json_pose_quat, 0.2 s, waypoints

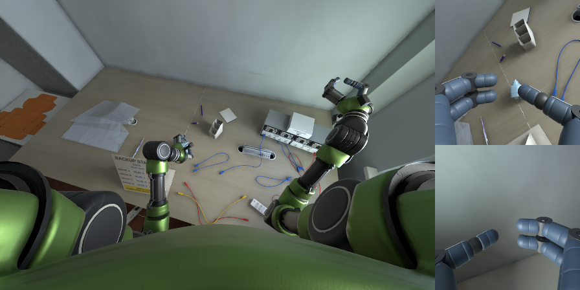R 542 -435 1430, 99 10 13, -8 99 -11, 21, tips 0 -19 129, 12 19 131, -12 19 131. L 460 158 1110, 77 -13 -62, -59 -50 -63, 25, tips 0 21 129, 12 -21 130, -12 -20 131. Base. Head 0 62. Camera 96 -1 1775, 47 0 -88, 0 -100 0
{"right": {"position": [0.542, -0.435, 1.430], "rotation": [0.752, -0.069, 0.656, -0.005], "gripper": 0.021, "thumb": [0.000, -0.019, 0.129], "index": [0.012, 0.019, 0.131], "middle": [-0.012, 0.019, 0.131]}, "left": {"position": [0.460, 0.158, 1.110], "rotation": [0.165, -0.767, 0.471, -0.403], "gripper": 0.025, "thumb": [0.000, 0.021, 0.129], "index": [0.012, -0.021, 0.130], "middle": [-0.012, -0.020, 0.131]}, "base": [0.000, 0.000, 0.000], "head": [-0.001, 1.081]}

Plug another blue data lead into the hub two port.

{"right": {"gripper": 0.022, "thumb": [0.000, -0.020, 0.129]}, "left": {"position": [0.461, 0.158, 1.089], "rotation": [0.147, -0.781, 0.475, -0.378], "middle": [-0.012, -0.021, 0.131]}, "head": [-0.002, 1.081]}
